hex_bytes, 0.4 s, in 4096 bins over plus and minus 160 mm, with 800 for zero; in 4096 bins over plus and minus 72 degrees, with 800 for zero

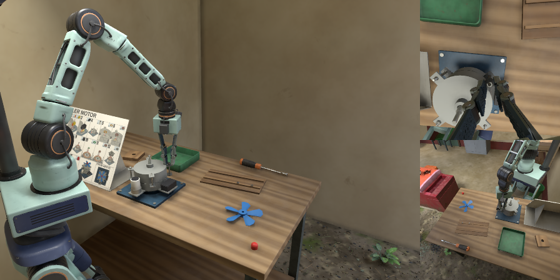R -166 611 1238, -1 100 -1, 98 0 -18, 17. Base. Camera 742, 0 39 92, 100 0 0

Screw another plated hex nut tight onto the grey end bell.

8018037FC80680B571DFB800800800
